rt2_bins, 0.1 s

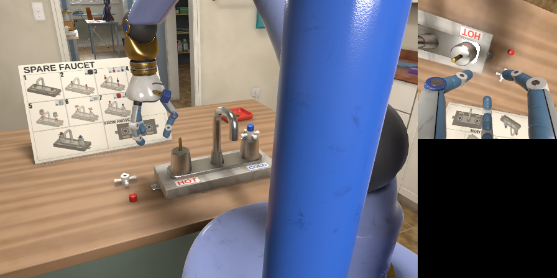R 541 134 983, 0 0 -100, 23 97 0, 62, tips 0 -39 146, 33 20 147, -34 19 146. Base. Camera -179 263 1290, 85 -34 -41, -37 -93 -1

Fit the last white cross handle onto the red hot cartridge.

0 132 139 117 129 128 140 144 128 128 128 128 128 128 128 128 128 128 128 128
